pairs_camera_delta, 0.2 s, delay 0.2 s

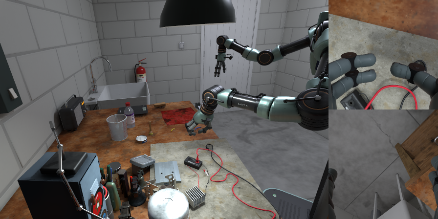R 432 -280 1430, 6 92 39, -60 34 -72, 126, tips 0 -75 146, 12 74 147, -12 74 147. L 151 113 893, -19 73 66, 96 -1 29, 17, tips 0 18 130, 12 -17 131, -12 -16 130. Camera 1410, -6 -92 -39

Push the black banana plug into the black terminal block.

R: position x=+0 y=+0 z=+0 rotation rx=-0.1 ry=+0.0 rz=+0.1 | L: position x=+46 y=+35 z=+11 rotation rx=-17.7 ry=+10.9 rz=-7.9 grip=-1 thumb thumb_x=+0 thumb_y=+1 thumb_z=+0 index index_x=+0 index_y=+0 index_z=+0 middle middle_x=+0 middle_y=-1 middle_z=+0
